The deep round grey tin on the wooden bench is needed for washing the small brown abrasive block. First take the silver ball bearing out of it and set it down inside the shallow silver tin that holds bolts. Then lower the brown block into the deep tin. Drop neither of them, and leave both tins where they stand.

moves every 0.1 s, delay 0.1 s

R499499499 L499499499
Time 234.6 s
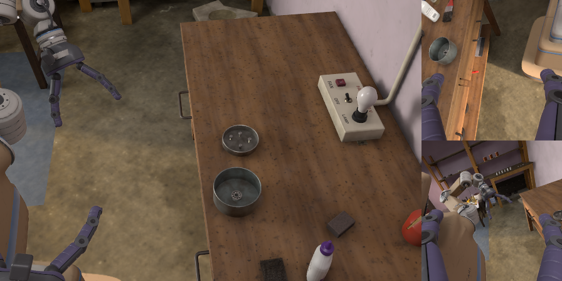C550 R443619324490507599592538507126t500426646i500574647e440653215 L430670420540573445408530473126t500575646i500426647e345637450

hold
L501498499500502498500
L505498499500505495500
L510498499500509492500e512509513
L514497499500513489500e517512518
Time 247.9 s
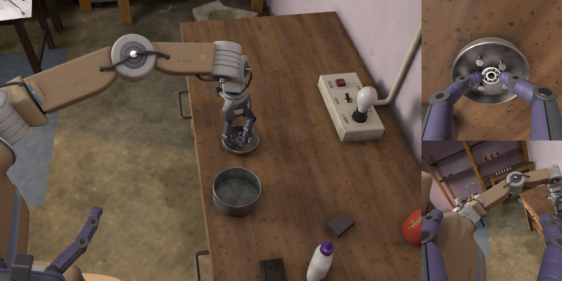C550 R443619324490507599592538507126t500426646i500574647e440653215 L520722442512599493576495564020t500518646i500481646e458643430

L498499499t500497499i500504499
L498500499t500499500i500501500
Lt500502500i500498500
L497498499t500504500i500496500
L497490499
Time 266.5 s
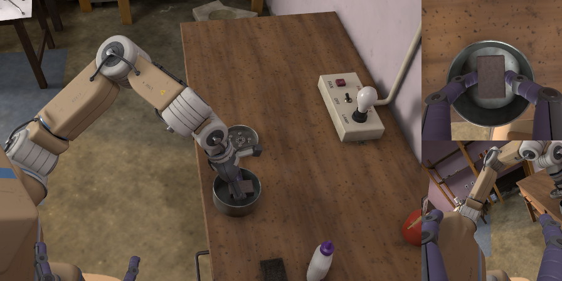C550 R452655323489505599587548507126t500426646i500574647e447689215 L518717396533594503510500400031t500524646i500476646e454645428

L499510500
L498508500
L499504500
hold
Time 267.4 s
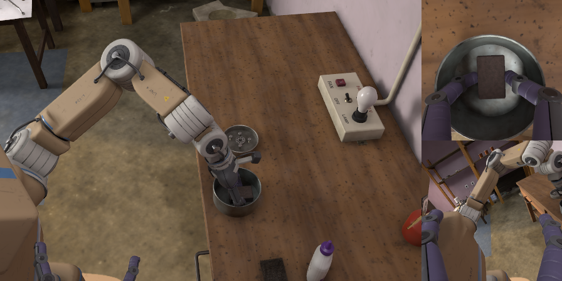C550 R452655323489505599587548507126t500426646i500574647e447689215 L518721396534594503510500400031t500524646i500476646e455647429

Lt500503500i500497500
Lt500502500
hold
hold
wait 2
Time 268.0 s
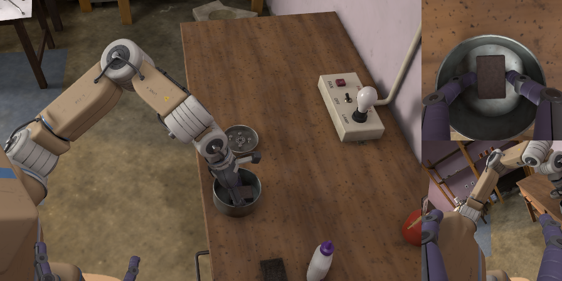C550 R452655323489505599587548507126t500426646i500574647e446689215 L518721396534594503510500400039t500528646i500472647e455647429

hold
L499494500t500501500
L499487500
L499477500t500501500
L499467499t500501500i500499500
L495460499500500498500
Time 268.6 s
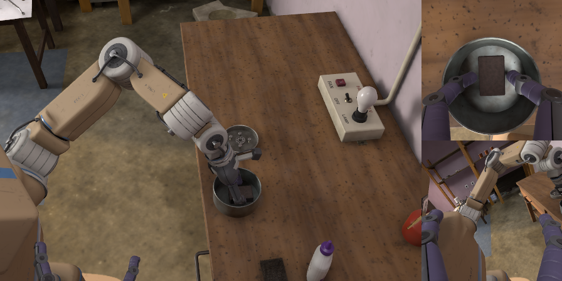C550 R452655323489505599587548507126t500426646i500574647e446689215 L518715396534594503509500400040t500529646i500472647e453643428

L489456500500500494500
L481457500501500491500e477481509
L474461500502500490500e474482512
L473468500501500491500
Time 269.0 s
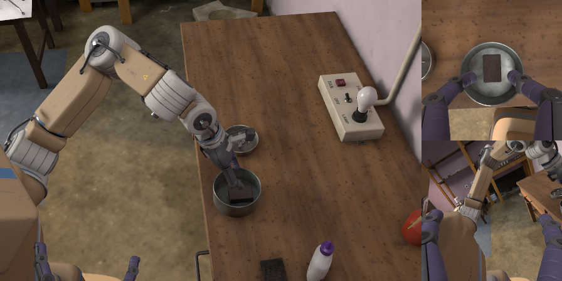C550 R452655323489505599587548507126t500426646i500574647e446689215 L514700396541591503509499400041t500529646i500471647e446637430

L478477500501500494500
L486486500500500497500e488492502
hold
hold
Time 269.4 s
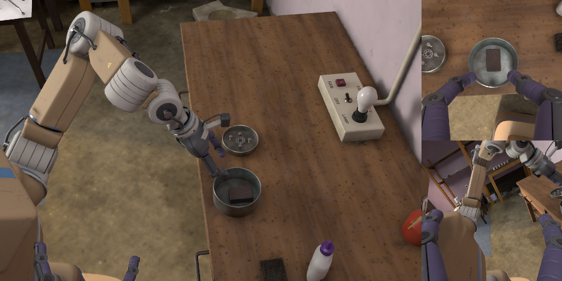C550 R452655323489505599587549507126t500426646i500574647e446689215 L505690396550587504509500400041t500529646i500471647e437632434

hold
L499498500
hold
hold
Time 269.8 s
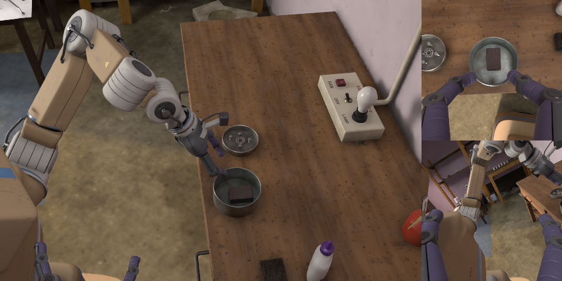C550 R452655323489505599587548507126t500426646i500574647e446689215 L505690396549587504509499400041t500529646i500471647e437632434

hold
hold
hold
hold
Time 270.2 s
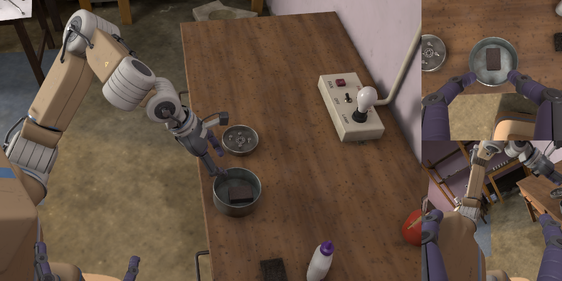C550 R452655323489505599587548507126t500426646i500574647e446689215 L505690396549587504509499400041t500529646i500471647e437632434

hold
hold
hold
hold
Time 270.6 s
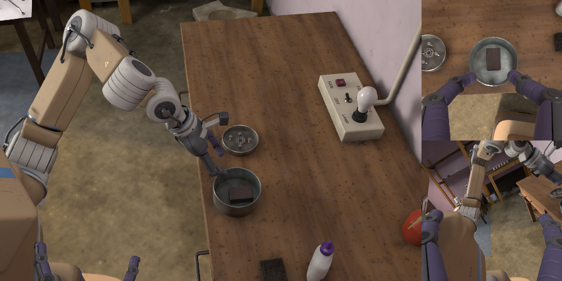C550 R452655323489505599587548507126t500426646i500574647e446689215 L505690396549587504509499400041t500529646i500471647e437632434

done
